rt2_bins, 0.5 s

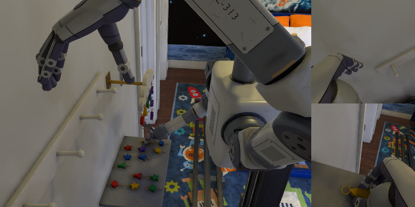R 378 -559 17, 49 -8 -87, -17 -99 0, 5, tips 15 31 125, 16 59 126, 7 44 74, -10 40 65, -21 39 59. L 414 368 921, 0 0 -100, -100 0 0, 96, tips 15 12 123, 21 -106 124, 4 -106 125, -13 -107 122, -28 -104 102. Base. Camera 310 763 1120, 1 -85 -53, -100 -1 0

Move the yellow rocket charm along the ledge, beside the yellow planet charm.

0 115 145 145 126 128 130 255 128 130 127 128 126 127 128 128 125 128 128 125 129 128 125 128 128 128 128 128 128 0 128 128 128 128 128 128 128 128 128 128 128 128 128 128 128 128 128 128
